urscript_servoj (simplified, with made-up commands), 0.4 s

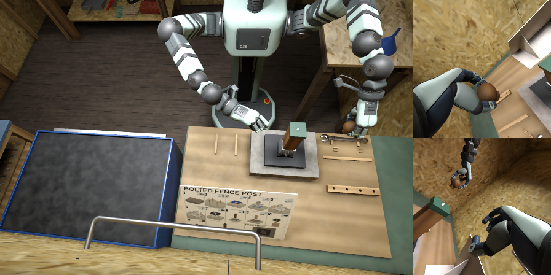R joints 132 23 45 82 -14 -16 -51, 613 30 387, 31 53 -79, 39 69 61, 20, tips 14 17 90, 14 62 92, 5 36 62, -8 34 56. L joints 156 20 14 74 35 -40 -30, 595 321 397, 0 0 -100, -99 -11 0, 36, tips 12 -14 104, 20 -62 105, 6 -63 105, -8 -36 46. Torso joints 707. Base. Camera 960 -54 1136, -38 -12 -92, -10 99 -9
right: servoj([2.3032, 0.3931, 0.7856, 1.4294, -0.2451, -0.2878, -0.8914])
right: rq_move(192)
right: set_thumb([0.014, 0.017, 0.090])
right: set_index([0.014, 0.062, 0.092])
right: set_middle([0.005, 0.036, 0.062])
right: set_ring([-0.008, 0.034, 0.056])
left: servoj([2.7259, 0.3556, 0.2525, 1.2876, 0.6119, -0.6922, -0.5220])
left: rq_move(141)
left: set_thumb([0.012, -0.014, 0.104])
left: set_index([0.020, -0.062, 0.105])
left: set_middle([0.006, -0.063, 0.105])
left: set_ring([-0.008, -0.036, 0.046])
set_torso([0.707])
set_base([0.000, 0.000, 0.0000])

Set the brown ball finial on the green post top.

right: servoj([2.3026, 0.3934, 0.7853, 1.4305, -0.2455, -0.2865, -0.8921])
right: rq_move(193)
right: set_thumb([0.014, 0.016, 0.090])
right: set_middle([0.005, 0.037, 0.062])
right: set_ring([-0.008, 0.034, 0.055])
left: servoj([2.7469, 0.3020, 0.4154, 1.4064, 0.6101, -0.6553, -0.4854])
left: rq_move(188)
left: set_thumb([0.015, -0.032, 0.100])
left: set_index([0.019, -0.053, 0.103])
left: set_middle([0.005, -0.054, 0.103])
left: set_ring([-0.008, -0.035, 0.047])
set_base([0.000, 0.000, -0.0001])
